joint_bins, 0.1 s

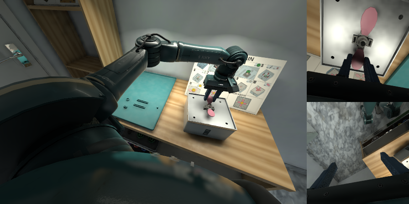R joints -4 118 34 124 -50 96 -134, 295 -294 320, 0 0 -100, 0 100 0, 110. L joints 95 21 -97 73 -86 86 -99, 555 105 128, 3 2 -100, -50 87 0, 29. Torso joints 354. Base. Head 43 46. Camera 88 56 484, 51 48 -71, 69 -73 0

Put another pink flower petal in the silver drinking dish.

128 128 128 128 128 128 128 255 127 128 128 128 128 127 128 1 128 128 128 128 128 128
